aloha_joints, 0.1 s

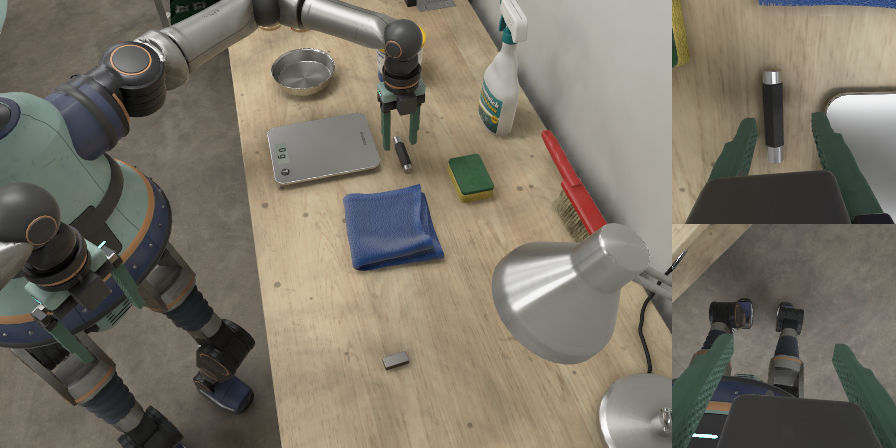R joints 112 32 -79 116 -63 102 -91, 315 -95 237, 0 0 -100, 0 -100 0, 80. L joints 71 86 -71 86 91 -89 -41, 381 538 62, 2 -3 -100, -65 -76 1, 44. Torso joints 371. Camera 786 -198 889, -38 48 -79, 83 56 -6
[1.244, 1.496, -1.244, 1.493, 1.581, -1.547, -0.719, 0.55, 1.954, 0.558, -1.373, 2.020, -1.096, 1.773, -1.595, 1.00, 0.371]

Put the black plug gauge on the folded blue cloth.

[1.236, 1.483, -1.250, 1.500, 1.544, -1.563, -0.777, 0.55, 1.954, 0.559, -1.373, 2.020, -1.096, 1.773, -1.595, 1.00, 0.371]
